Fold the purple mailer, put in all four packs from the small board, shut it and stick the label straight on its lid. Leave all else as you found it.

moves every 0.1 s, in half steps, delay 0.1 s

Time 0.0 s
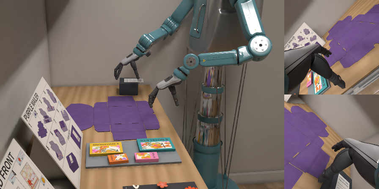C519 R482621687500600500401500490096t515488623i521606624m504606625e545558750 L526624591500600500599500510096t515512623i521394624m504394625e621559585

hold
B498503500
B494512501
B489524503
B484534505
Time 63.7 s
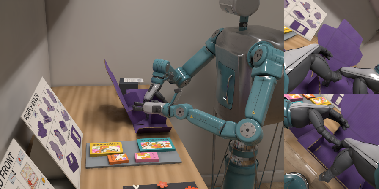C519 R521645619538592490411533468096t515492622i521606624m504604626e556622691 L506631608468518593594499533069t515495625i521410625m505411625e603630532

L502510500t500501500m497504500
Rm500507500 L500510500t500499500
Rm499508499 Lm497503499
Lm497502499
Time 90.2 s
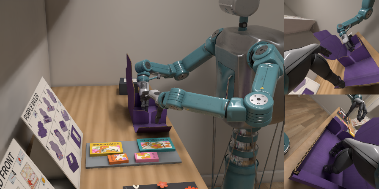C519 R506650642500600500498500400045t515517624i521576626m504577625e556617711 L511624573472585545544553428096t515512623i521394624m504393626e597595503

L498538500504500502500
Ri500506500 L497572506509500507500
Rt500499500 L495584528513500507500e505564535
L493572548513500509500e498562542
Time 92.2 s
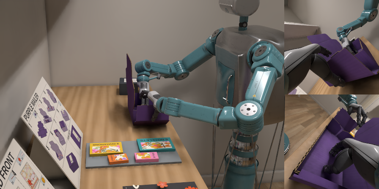C519 R506650642500600500498500400046t515516624i521577626m504578625e556617711 L509631589465575557538567436096t516509623i521394624m504393626e593605511

L498556496506500503500
L496532518504500502500t499502500
L496508522504498502500
Rt500501500 L496492516504498502500t498503500
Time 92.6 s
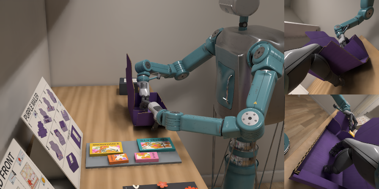C519 R506650642500600500498500400046t515516624i521577626m504578625e556617711 L509640589464572559537569438096t516509623i521394624m504393626e597614516

L499478514506500503500
L498468516508502505500t499502499
L500464520510510505500t500502499e487498505
L501462526512518505500t500501499
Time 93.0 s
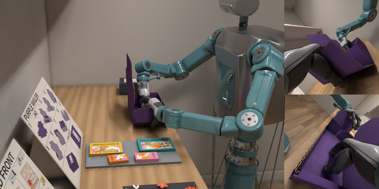C519 R506650642500600500498500400046t515516624i521578626m504578625e556617711 L509635592462568563534573441096t515512623i521394624m504393626e597615517

L499464528512524505500
Ri500505500 L499468530514528505500t501497501
L499474532514526505500t501495502
L499480532514524503500t501493502
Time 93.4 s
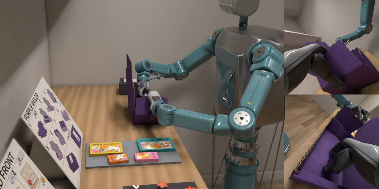C519 R506650642500600500498500400046t515516624i521578625m504578625e556617711 L510627599473560575520580444096t515514622i521394624m504393626e591616521

L499488530516524504500t501492502
Ri500504500 L500492524516522504500
L499496514510512503500
L498500504504504500500t501498500
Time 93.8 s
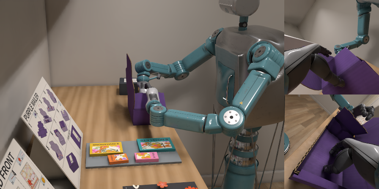C519 R506650642500600500498500400047t515516624i521578625m504578625e556617711 L511624605484551585509586450096t515509623i521394624m504393626e584618529

hold
Rt500501501i500502501
Lt500498501
Lt500498501
hold
Ri500501500
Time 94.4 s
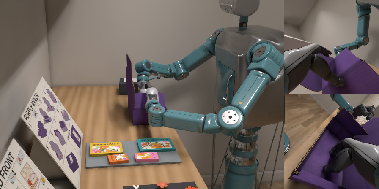C519 R506650642500600501498501400046t515517625i521579626m504578625e556616711 L511624605484550585509586450096t516509623i521394624m504393626e584618531

Lt500498500
Rt501500499
Rm499502501 Lt500499500
Lt500498500
Ri501501500 Lt500499500i500504501m500504500
Li500501500m500511501
Ri501500500 Li501511503m499511501
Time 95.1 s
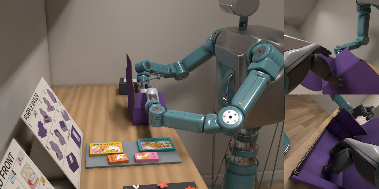C519 R506650642500600500498500400046t516516624i521578625m504577625e556617711 L511624605484550585509586450096t516508623i521395624m504394626e584618530

Li503511503m498509502
Rt499500500m500503501 Li503511502m498509501
Li502512502m499508501
Li500511501m500509500
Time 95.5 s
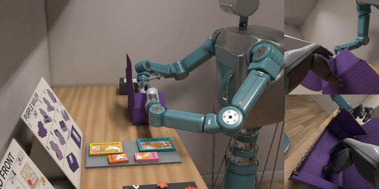C519 R506650642500600500498500400046t516516624i521578625m504577625e556617711 L511624605484550585509586451087t516509623i524407628m503406627e584618531

Li499511501m501508501
Li499511500m501508500
Li499511499m500508500
Ri500499500 Li499511499m500508500
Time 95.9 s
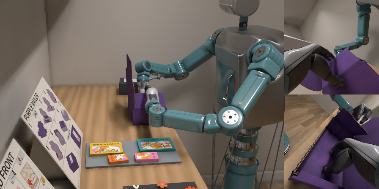C519 R506650642500600500498500400046t516516624i522578625m504577625e556617711 L511624605484550585509586450075t516508623i524420629m503417628e584618530

Rm499504501 Li499511498m500508500
Ri500499501 Li499509499m500508500
Li499508499m500508499
Ri500499501m500504502 L497506508490504501500i499507499m501508499
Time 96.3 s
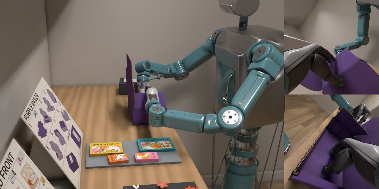C519 R506650642500600500498500400046t515516624i521578625m504577625e556617711 L511624605484550585509586450063t516508623i522434627m503427628e584618530

L497512514480508502500i499508499m501508499
Ri499499500 L496516518471504507500i499508498m501508499
L498522518467500511500i500508498m500508499e486474482
Rm500503501 L498524518465498512500i500510497m500508498e488474479
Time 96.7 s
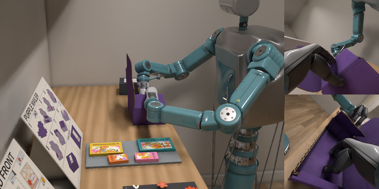C519 R506650642500600500498500400046t515516624i521577626m504578626e556617711 L510626607485561578505579439054t517508623i521442626m504436627e581615529

L496526520464496514500i500509496m500508497e490476483
L496526518466496517500i499509496m500507498e491476485
Rm501503501 L496524516468494519500i499508497
L495524514470492519500i499505499
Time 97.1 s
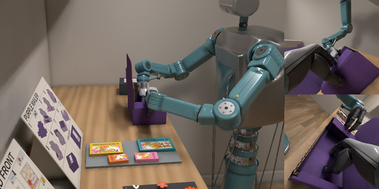C519 R506650642500600500498500400046t515516624i521577626m503578626e556617711 L510631609476577559499561421046t517509623i521451623m504446624e578609525

L495524514470492519500
L493524513470492519500
L491524511472490521500
Ri499499499m501502500 L491524509474490521500
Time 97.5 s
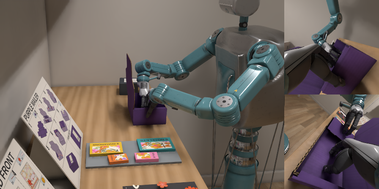C519 R506650642500600500498500400046t515516624i521577626m504578625e556617711 L509636611462584538497540409043t517509623i520455622m504448624e576603523

L491524505474490519500
L494526503476488520500i501493502
Ri500499500m500501501 L496526502478488522500i501494502
Rm500500501 L498528496479488524500i500494502
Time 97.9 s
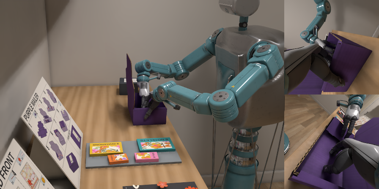C519 R506650642500600500498500400046t515517624i520577625m504579625e556617711 L507640612447583518500522402043t516509623i520454622m504448624e573600523

Rt500499501 L499526492483490526500i500493502
L501530488488492521500i500494501
L504538484493494513500
Rm500500501 L501534490
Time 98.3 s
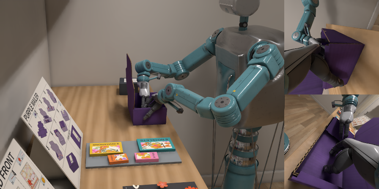C519 R506650642500600501498501400046t515516625i520577625m504578625e556617711 L506643609433574504505510401046t513508623i521444625m504448624e577605524

Ri501500501 L498520498499498506500
Rt501500500i501501501
Li500505499
Rm500500501 Lm501499499
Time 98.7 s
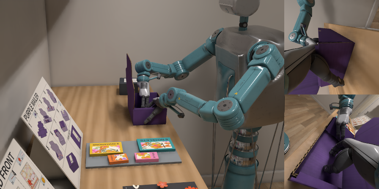C519 R506650642500600501498501400046t515516625i521576625m504578625e556617711 L506646608431572503505509401047t515508623i521442625m504448624e579607523

hold
Rt500500499i501502500 L498508504i500505499m501499500
Rm499500501 Li500505499
Li500505499
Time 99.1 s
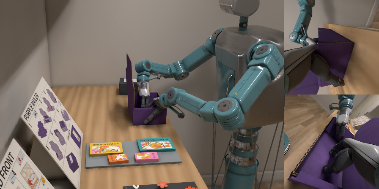C519 R506650642500600500498500400046t515516625i521576626m505578626e556617711 L506646608431572504505509401046t515508623i521445625m505447623e579607523

hold
hold
L498514500494494501500
Ri500502501 L500520498490490501500
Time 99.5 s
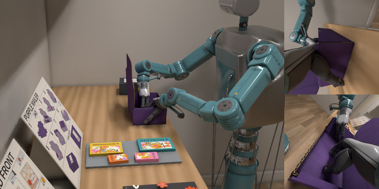C519 R506650642500600500498500400046t515516624i521577625m504578625e556617711 L506646608431572504504510401045t515508623i522448625m505447624e579607523

L500520496488488501500
L501522494486486499500i499500499m499501500
Ri500503500 L501522494486486499500i498499499
L501522494486486501500
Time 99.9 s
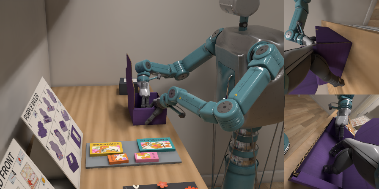C519 R506650642500600500498500400046t515516624i521577626m504578626e556617711 L507647606432573496510503401046t515508623i521447625m505447624e579609525

L501520494488486503500i499504498
L501520492488488501500i500508498
L501520494490490501500i501506499m501503499
Rm500499500 L501518494492492503500
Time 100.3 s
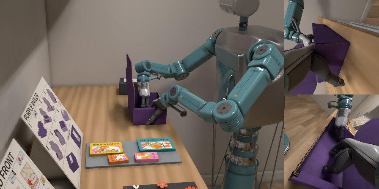C519 R506650642500600500498500400046t515516624i521577625m504578625e556617711 L507648604433573488516498401047t515508623i520445625m504446624e579611526

L500510498
L500502500500500504500
L500498498508508505500
Rt500500501 L499494494514514505500i500503499m499501499
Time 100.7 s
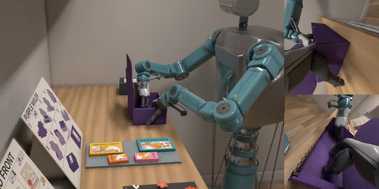C519 R506650642500600500498500400046t515516624i521577625m504578625e556617711 L507648604433573487516498401046t515508623i521446625m505447624e579611526

L499492490518518506500i500505498m499501499
L497492488519518506500i500506498m499501499
L495496487512512503500i499506497
Rt499499500m500498500 Li499507497
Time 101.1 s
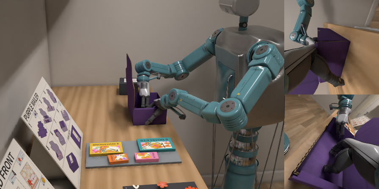C519 R506650642500600500498500400046t515517625i521578625m504578625e556617711 L507646605430572505504510401045t516507623i521447625m504448623e581607520

L497502494
Li499508496m501501500
Rt499498500m500497500 Li499509496
Ri500501500 L497508492i499509496
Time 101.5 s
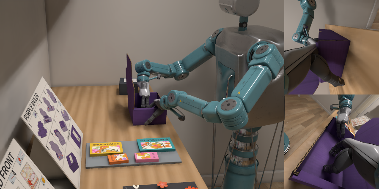C519 R506650642500600500498500400046t516517624i521578625m504578625e556617711 L507646604430571507502512401045t516507623i521447624m504448623e581606519

L497512492498498500500i500508497
Rm501498501 L499514492494494499500i500507498m500499500
Rt499498500 L499516492490492499500i501506498
L499518492490492501500i500504499
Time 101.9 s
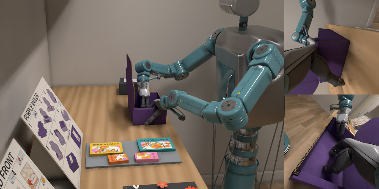C519 R506650642500600500498500400045t515517624i521578625m504577625e556617711 L507646604431572505504511401043t516507623i521449624m505449623e581607520

Rt499498500 L499518494490492501500i500503499
Ri499501500 L499518494i499501499
L497518492i499500499
Rm500500501 L497520490498498502500i499498499
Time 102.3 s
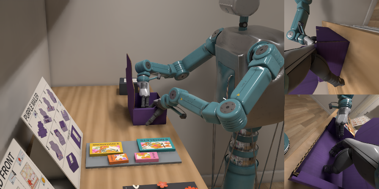C519 R506650642500600500498500400045t515516624i521578625m504576625e556617711 L507647604431573498509505401044t516507623i521450624m505448623e581609522

L497522490i499498500
Ri500500501m500501501 L497524490
L497528488496500504500i500502500
L497532488i501505499m499501500
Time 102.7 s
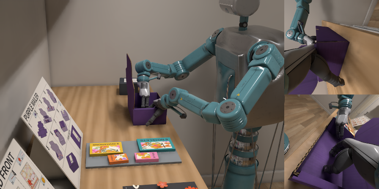C519 R506650642500600500498500400046t515516624i521578625m504576625e556617711 L508647604432573497510505401046t516507623i520446624m505447624e581609522

Rt499500500i500499500m500501500 L497534486m499502500
Rt500501500m500501500 Li501505499m500501500
hold
Rt501501500
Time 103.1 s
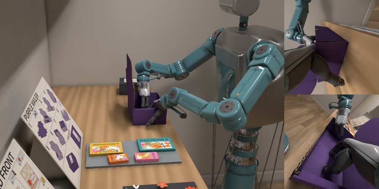C519 R506650642500600500498500400047t514515624i521579626m504577625e556617711 L508648604433574496510504401043t516507623i521450624m504449624e581608522

Ri500498500m500501500 L495530485499500508500i499501500m500499500
Rt501502500 Li499499500
Ri501497500 Li499498500
L495528485i499497500
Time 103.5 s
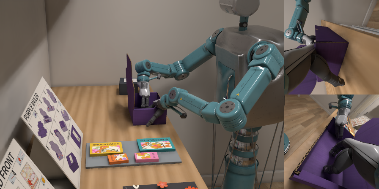C519 R506650642500600500498500400048t515515624i521579626m504577625e556617711 L508648603434575496511504401044t516507623i521449624m504448624e581609522

L497516490i499497500
Rt501502500i501496500 L497504492501506510500i500499500
L495496491509512511500i500501500
Rt501503500 L495494489515514510500i501503500m500501500
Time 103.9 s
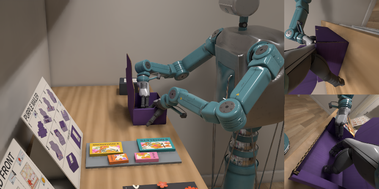C519 R506650642500600500498500400048t515515624i521579625m504577625e556617711 L508648603433574498509505401046t516507623i520446624m504447624e581608522

Ri500496500 L497500490511510507500i501506499m500502499
L497508492i501506498m501503499
Ri500495500 L497512494498500504500i500508497m501504498
L499514494492494501500i499507497m500502499
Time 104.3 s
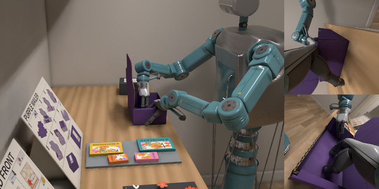C519 R506650642500600500498500400047t515516624i522579626m504578625e556617711 L508647603431572505504511401044t516507623i522449624m505448623e582606519

L499516494490492501500i498505497m500499500
Rt500502500 L499516494492494501500i499501499
Ri500495499m500500501 L499518494494496503500i499498499m499497501
L499518494i499497500
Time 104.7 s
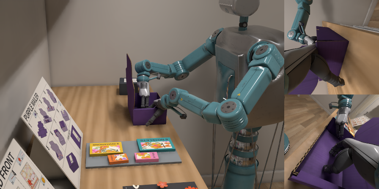C519 R506650642500600500497500400046t516516624i521578626m504578625e556617711 L508647603432573498509506401044t516508623i521449624m505448623e582608521

L499520492i499497501m500500501
Ri499500500 L499522492i500499501m500501500
Ri500503501 L499524492i501503500
Ri500504501 L497528490496498504500i501502500
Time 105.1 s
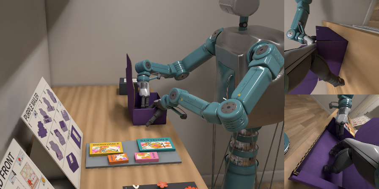C519 R506650642500600500498500400044t515517624i521574625m504578625e556617711 L508647602432573498509505401046t516508623i520446624m504447624e582608521

Rt499501500 L497532490m501502499
Ri500503500 L497534488
Ri500503500 Li500502499m501503498
Ri500504500m501498500 L497532488
